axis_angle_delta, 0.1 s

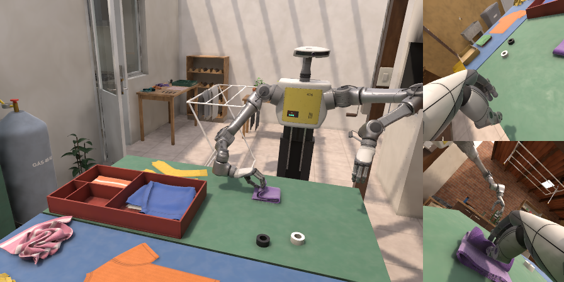R 586 -155 848, 2 69 -72, 1 72 69, 10, tips 17 38 134, 25 66 134, 6 65 134, -11 64 131. L 606 284 983, -9 2 -100, -96 25 9, 34, tips 14 -26 134, 25 -76 135, 7 -76 135, -12 -77 132. Base. Camera 1990 -1 1595, -90 -27 -34, -30 95 2

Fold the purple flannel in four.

right position: -0.1 0.0 0.1; gripper: 1.7; thumb: -0.1 -0.5 -0.1; index: 0.0 0.2 0.1; middle: 0.1 0.3 0.1; ring: 0.0 0.4 0.0
left position: 0.0 0.0 0.0; gripper: 3.5; thumb: 0.0 0.0 0.0; index: 0.0 0.0 0.0; middle: 0.0 0.1 0.0; ring: 0.0 0.1 0.0
base: 0.0 0.0 0.0
